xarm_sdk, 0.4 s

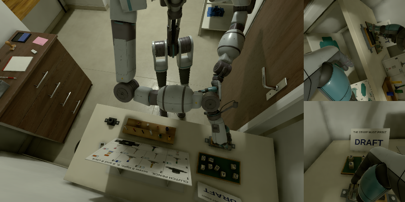R 588 186 52, 26 54 -80, 90 -43 0, 4, tips 22 40 153, 24 74 155, 9 56 78. L 327 121 14, 36 -92 -15, -79 -38 47, 119, tips 21 14 152, 30 -130 154, 6 -130 154. Base. Camera 725 -145 890, -46 -4 -89, 10 99 -10
right.set_servo_cartesian([587.7, 185.7, 52.4, 179.9, -36.9, 64.7])
right.set_gripper_position(28)
right.move_thumb(21.8, 40.4, 152.6)
right.move_index(24.4, 73.6, 154.5)
right.move_middle(8.9, 56.1, 78.2)
left.set_servo_cartesian([327.2, 120.7, 13.7, 107.1, -60.2, 6.2])
left.set_gripper_position(850)
left.move_thumb(21.4, 13.5, 151.9)
left.move_index(29.9, -129.6, 153.6)
left.move_middle(5.8, -130.1, 154.5)
base.move(0.0, 0.0, 0.0)

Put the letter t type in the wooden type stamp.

right.set_servo_cartesian([588.1, 186.3, 47.3, 180.0, -36.9, 64.7])
right.set_gripper_position(0)
right.move_thumb(23.7, 49.9, 150.2)
right.move_index(25.7, 65.1, 152.0)
right.move_middle(8.9, 56.1, 78.0)
left.set_servo_cartesian([327.0, 120.7, 13.9, 107.1, -60.3, 6.2])
left.move_index(29.9, -129.5, 153.6)
base.move(-0.1, 0.0, 0.0)
